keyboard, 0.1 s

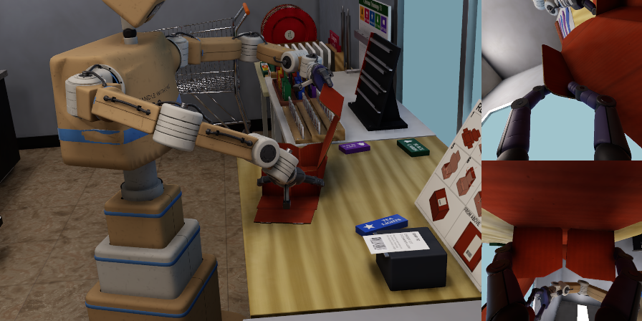R 93 635 1545, 15 54 82, -98 0 18, 126, tips 0 -79 142, 0 86 138. L 229 425 1716, 14 9 -99, 30 95 13, 19, tips 0 18 146, 0 -18 146. Base. Camera 669, -2 34 94, 100 7 0

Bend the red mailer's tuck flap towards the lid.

L> a1 r2 w6 k1 q1 j7 thumb 0 2 0 index 0 -2 0
